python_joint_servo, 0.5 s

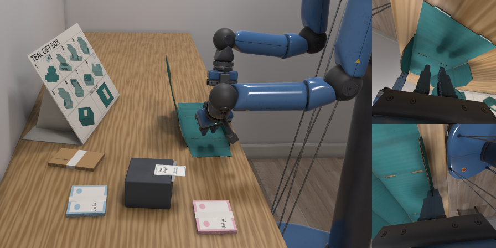R joints -9 -12 110 15 -93 -80, 366 -111 851, 4 27 -96, -100 -1 -4, 1. L joints -1 -1 90 44 -86 -74, 434 59 851, 4 -69 -72, 96 23 -16, 20. Torso joints 755. Base. Camera 667 1430 1492, -11 -90 -41, -99 10 4
right.servo_j([-0.162, -0.204, 1.920, 0.260, -1.631, -1.396])
right.gripper.move(0.001)
left.servo_j([-0.010, -0.025, 1.576, 0.761, -1.507, -1.295])
left.gripper.move(0.020)
torso.move(0.755)
base.move(0.000, 0.000, 0.000)

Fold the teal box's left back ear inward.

right.servo_j([-0.169, -0.201, 1.912, 0.255, -1.630, -1.386])
right.gripper.move(0.000)
left.servo_j([0.200, 0.042, 1.483, 0.822, -1.594, -0.937])
left.gripper.move(0.000)
